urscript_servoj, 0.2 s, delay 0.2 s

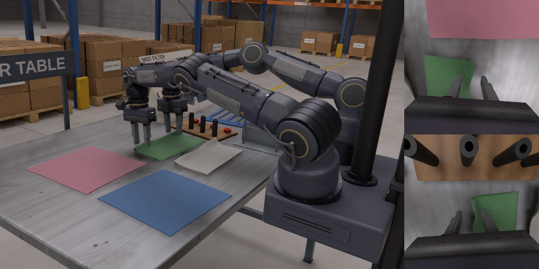R joints -9 78 5 30 -23 83 -72, 658 -92 30, -11 0 -99, -99 3 11, 42. L joints -10 81 6 25 -25 85 -75, 661 79 30, -11 0 -99, 99 -3 -11, 41. Torso joints 540. Base. Camera -175 986 491, 52 -79 -33, -83 -56 5
servoj([-0.1517, 1.3611, 0.0838, 0.5243, -0.4100, 1.4421, -1.2581]) # right
rq_move(158) # right
servoj([-0.1675, 1.4099, 0.1112, 0.4376, -0.4334, 1.4889, -1.3051]) # left
rq_move(161) # left
set_torso([0.540])
set_base([0.000, 0.000, 0.0000])

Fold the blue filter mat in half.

servoj([-0.1590, 1.3139, 0.0728, 0.5929, -0.4284, 1.3320, -1.2390]) # right
rq_move(151) # right
servoj([-0.1698, 1.3502, 0.1036, 0.5302, -0.4483, 1.3610, -1.2828]) # left
rq_move(154) # left
set_base([0.000, 0.000, -0.0001])
